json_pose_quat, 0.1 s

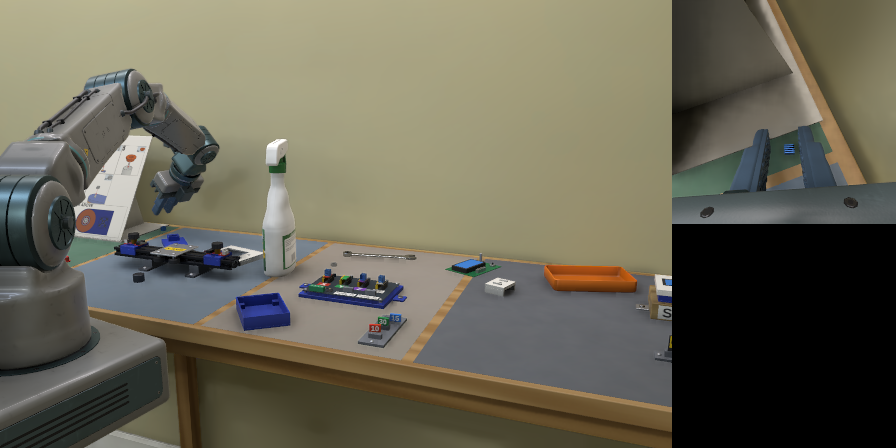R 694 460 57, 6 68 -73, 99 -10 -1, 24. Base. Camera -357 -737 382, 81 53 -23, 55 -84 -1
{"arm": {"position": [0.694, 0.460, 0.057], "rotation": [0.250, -0.693, -0.621, -0.268], "gripper": 0.024}, "base": [0.000, 0.000, 0.000]}

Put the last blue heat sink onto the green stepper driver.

{"arm": {"position": [0.697, 0.464, 0.044], "rotation": [0.248, -0.690, -0.623, -0.272]}}
